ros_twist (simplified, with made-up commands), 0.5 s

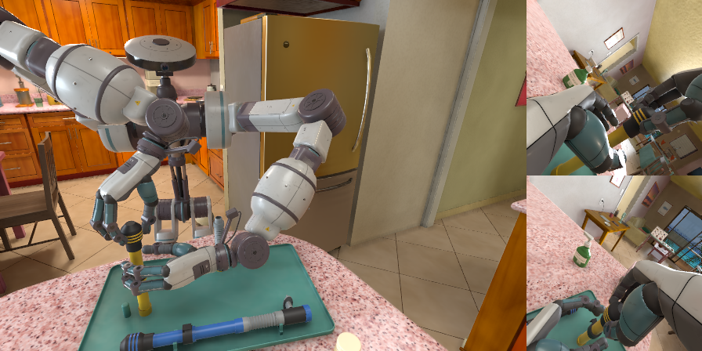R 651 -16 241, 3 -3 -100, 59 -81 4, 32, tips 21 30 153, 30 82 154, 6 83 154. L 651 -11 166, -42 -91 -4, -91 42 1, 48, tips 21 -24 153, 30 -91 155, 6 -92 155. Camera 1204 165 585, -91 17 -38, 17 98 2

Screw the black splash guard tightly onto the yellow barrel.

right_twist: {linear: {x: 0.000, y: 0.000, z: 0.000}, angular: {x: 0.00, y: 0.00, z: 0.00}}
right_gripper: {position: 0.017}
right_thumb: {thumb_x: 0.000, thumb_y: 0.000, thumb_z: 0.000}
right_index: {index_x: 0.000, index_y: 0.000, index_z: 0.000}
right_middle: {middle_x: 0.000, middle_y: 0.000, middle_z: 0.000}
left_twist: {linear: {x: 0.003, y: 0.001, z: -0.001}, angular: {x: 0.00, y: 0.00, z: 0.00}}
left_gripper: {position: 0.030}
left_thumb: {thumb_x: 0.000, thumb_y: -0.015, thumb_z: 0.000}
left_index: {index_x: 0.000, index_y: 0.018, index_z: 0.000}
left_middle: {middle_x: 0.000, middle_y: 0.016, middle_z: 0.000}
